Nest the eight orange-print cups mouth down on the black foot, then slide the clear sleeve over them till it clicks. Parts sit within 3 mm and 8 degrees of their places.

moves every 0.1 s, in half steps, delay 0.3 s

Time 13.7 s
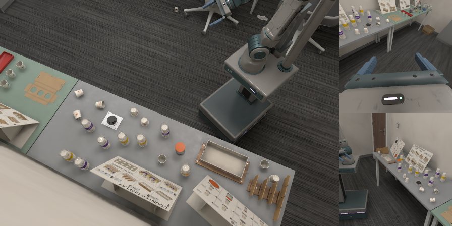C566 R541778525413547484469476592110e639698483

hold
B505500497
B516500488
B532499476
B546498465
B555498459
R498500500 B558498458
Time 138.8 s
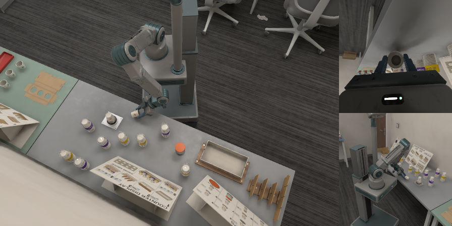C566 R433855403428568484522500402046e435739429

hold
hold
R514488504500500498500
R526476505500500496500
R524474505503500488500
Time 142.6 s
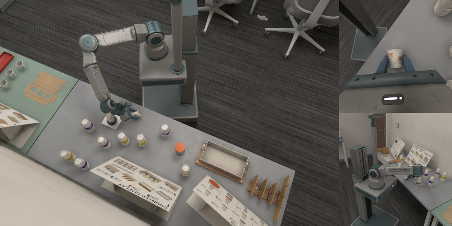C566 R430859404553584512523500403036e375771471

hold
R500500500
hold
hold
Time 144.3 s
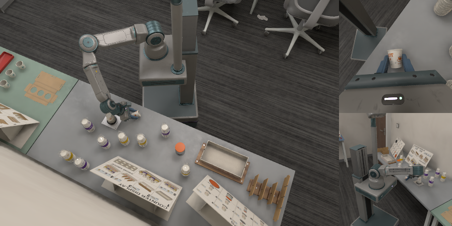C566 R430857403553584512523500403037e375769472

R474476495492502547500e550394486
R471482492491502555500e565390476
R467482492489502559500
R465480494488500561500
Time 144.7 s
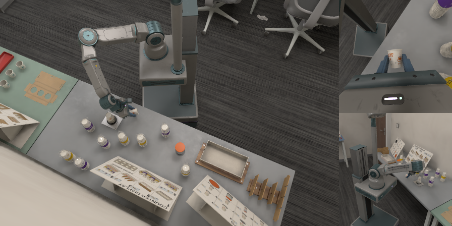C566 R427848403537592509522501402037e382751471

R467478494488500561500
R467476494489502559500
R465474494489502559500
R465472494488502561500
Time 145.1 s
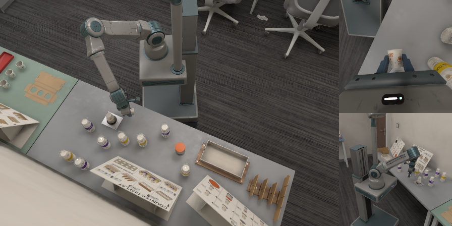C566 R420844401496600502520503402037e399731465

R467470494488502561500
R468468494488502561500e558494455
R468468494489500559500
R470470494489500557500
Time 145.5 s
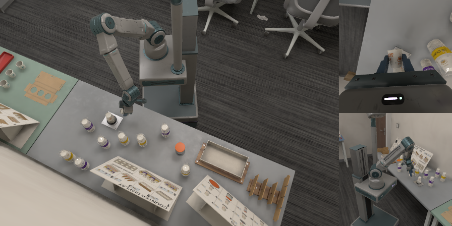C566 R413838400454589494518503402037e417722457

R474472497489500553500
R480476498491500543500
R484480498492500533500
R490486499495500524500
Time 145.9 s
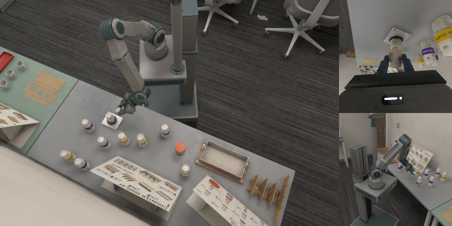C566 R408832399426566489516502401037e424723450

R494492499498500516500
R496496500499500508500
hold
hold
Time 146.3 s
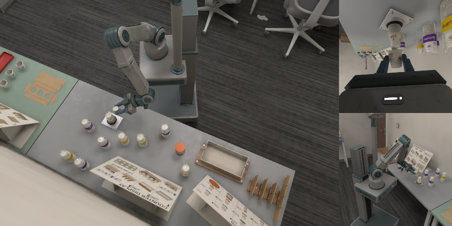C566 R404828398411543485516500401037e429727442

hold
R480500496
R459500491
R441502487
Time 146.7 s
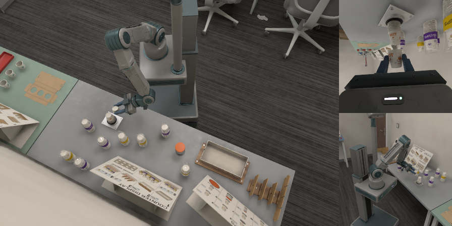C566 R404827398410541485516500401037e429727441

R439506486
R453518490
R473528493
R488538497e480532481
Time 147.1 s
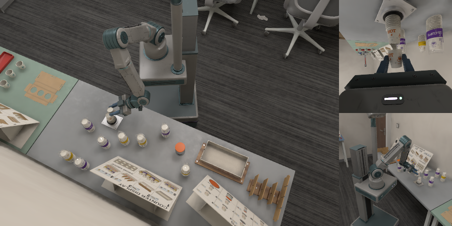C566 R395828396410541485516500401037e426728443

R496540500
R500542502
R502540500
R502536500
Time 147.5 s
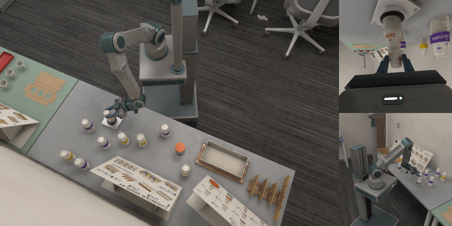C566 R389834395410541485516500401037e422732441

R500530502500500500529
hold
R500508500
hold
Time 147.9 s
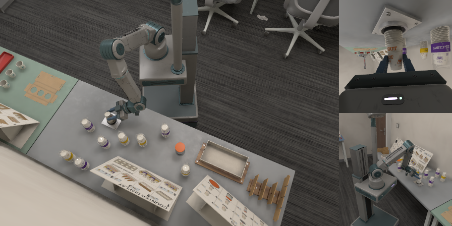C566 R389841395410541485516500401040e420739437

hold
hold
R516488504
R533474506
